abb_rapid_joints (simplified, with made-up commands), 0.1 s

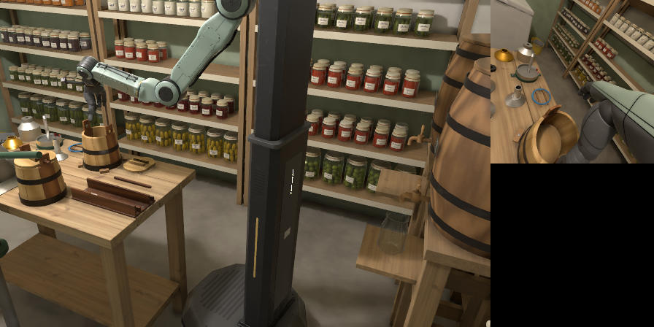R joints -21 31 75 -32 -88 62, 731 143 241, 2 3 -100, 72 -70 -1, 115, tips 20 -37 132, 27 148 132, 5 149 134, -17 149 129. Torso joints 823. Base. Camera -713 1124 837, 49 -75 -45, -83 -56 3
MoveAbsJ [-20.8,31.5,74.9,-31.7,-87.6,61.7], v10, fine, tool0;
g_MoveTo 115.2;
Set_thumb [19.7,-36.6,132.4];
Set_index [27.0,148.4,132.4];
Set_middle [5.1,149.1,133.7];
Set_ring [-16.6,149.3,129.0];
Set_torso [823.3];
Set_base [0.0,0.0,0.0];

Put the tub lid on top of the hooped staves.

MoveAbsJ [-20.7,31.5,74.8,-31.7,-87.6,61.7], v10, fine, tool0;
Set_thumb [19.7,-34.6,134.4];
Set_index [26.0,145.4,136.4];
Set_middle [5.1,140.1,136.7];
Set_ring [-16.6,147.3,130.0];
Set_base [0.1,0.0,0.0];
